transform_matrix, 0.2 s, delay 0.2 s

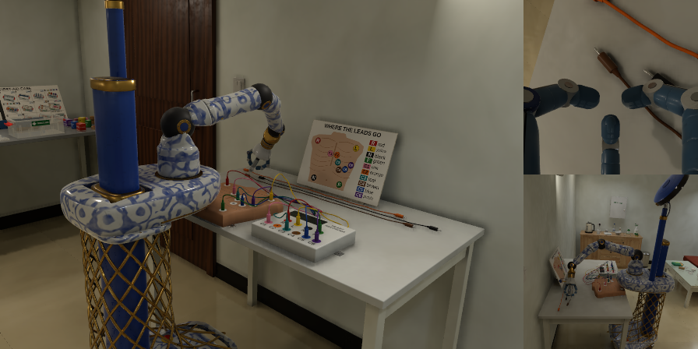R 633 224 53, 0 56 -83, -1 -83 -56, 23, tips 0 -20 132, 17 10 133, -17 10 132. Base. Camera -809 -1226 614, 69 67 -28, 70 -71 3
matrix: 1.000 -0.010 0.003 0.633 -0.010 -0.827 0.562 0.224 -0.003 -0.562 -0.827 0.053; gripper: 0.023; thumb: 0.000 -0.020 0.132; index: 0.017 0.010 0.133; middle: -0.017 0.010 0.132
base: 0.000 0.000 0.000

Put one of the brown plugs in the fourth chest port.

matrix: 1.000 -0.021 0.017 0.636 -0.027 -0.824 0.566 0.230 0.002 -0.566 -0.824 0.049
